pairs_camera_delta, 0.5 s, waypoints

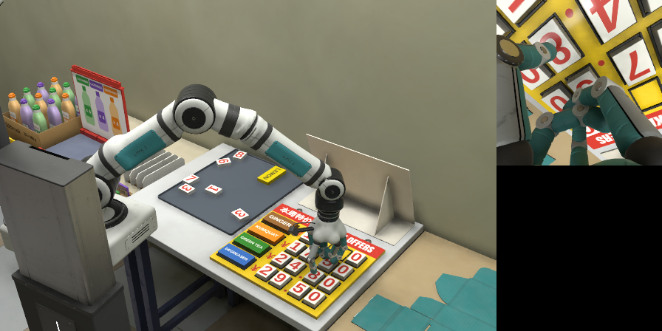R 216 269 1710, 0 87 48, 64 -37 67, 53, tips 0 -52 145, -14 4 117, 15 22 146, -15 21 147, 20 7 91. Base. Camera 1173, -4 -85 -52

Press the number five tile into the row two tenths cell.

position x=-1 y=+15 z=+9 rotation rx=-0.1 ry=+0.0 rz=+0.0 grip=+3 thumb thumb_x=+0 thumb_y=+3 thumb_z=+2 index index_x=-3 index_y=+2 index_z=-4 middle middle_x=-3 middle_y=+2 middle_z=+1 ring ring_x=-2 ring_y=+9 ring_z=+2 little little_x=+0 little_y=-1 little_z=+2 | base forward=+0 left=+0 turn_left=+0.0
